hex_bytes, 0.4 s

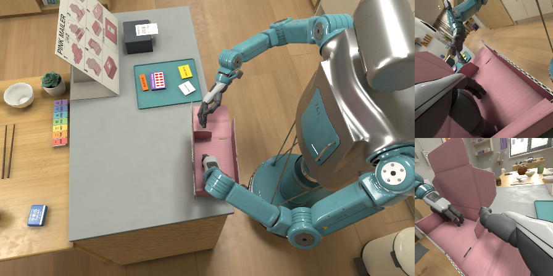R 81 1030 597, 31 63 -71, -95 14 -29, 3, tips 54 89 71, 21 106 124, 4 107 125. L 44 1068 392, -12 99 -3, 15 -1 -99, 70, tips 15 -5 124, 21 -89 126, 4 -89 125. Base. Camera 1907, 3 89 45, 100 -4 0

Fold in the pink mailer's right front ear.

78671F7608815BD609F8A8008008008008008008008008008008008008008008003B4800800800800800800800800800800800800
